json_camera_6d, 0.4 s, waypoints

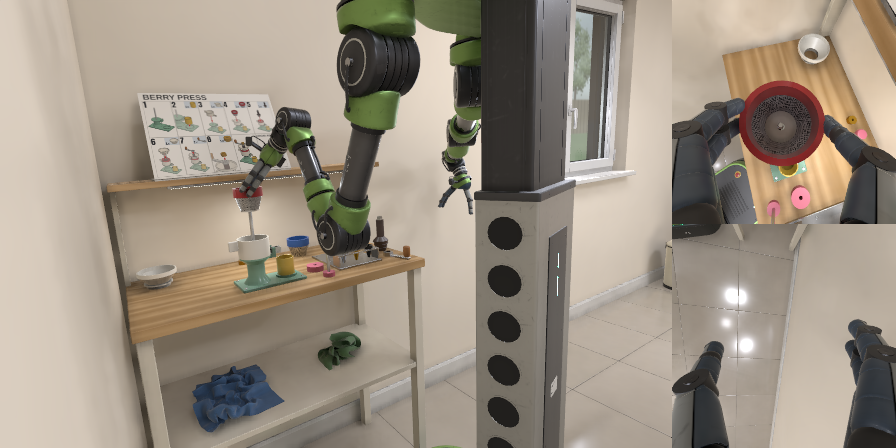R 539 -73 1732, -15 97 19, -67 -24 70, 126, tips 0 -75 146, 12 74 147, -12 74 147. L -254 -103 1115, -57 82 4, -16 -16 97, 76, tips 0 46 145, 12 -47 146, -12 -48 147. Base. Camera 1255, -7 -98 -18
{"right": {"position": [0.539, -0.073, 1.732], "rotation": [-0.723, 0.028, -0.690, -0.675, -0.239, 0.698], "gripper": 0.126, "thumb": [0.000, -0.075, 0.146], "index": [0.012, 0.074, 0.147], "middle": [-0.012, 0.074, 0.147]}, "left": {"position": [-0.254, -0.103, 1.115], "rotation": [-0.805, -0.550, -0.224, -0.160, -0.163, 0.974], "gripper": 0.076, "thumb": [0.000, 0.046, 0.145], "index": [0.012, -0.047, 0.146], "middle": [-0.012, -0.048, 0.147]}, "base": [0.000, 0.000, 0.000]}

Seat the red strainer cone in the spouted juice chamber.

{"right": {"position": [0.539, -0.073, 1.732], "rotation": [-0.723, 0.027, -0.690, -0.675, -0.240, 0.698], "gripper": 0.126, "thumb": [0.000, -0.075, 0.146], "index": [0.012, 0.074, 0.147], "middle": [-0.012, 0.074, 0.147]}, "left": {"position": [-0.247, -0.025, 1.129], "rotation": [-0.805, -0.550, -0.224, -0.159, -0.163, 0.974], "gripper": 0.061, "thumb": [0.000, 0.021, 0.142], "index": [0.012, -0.026, 0.145], "middle": [-0.012, -0.027, 0.145]}, "base": [0.000, 0.000, 0.000]}
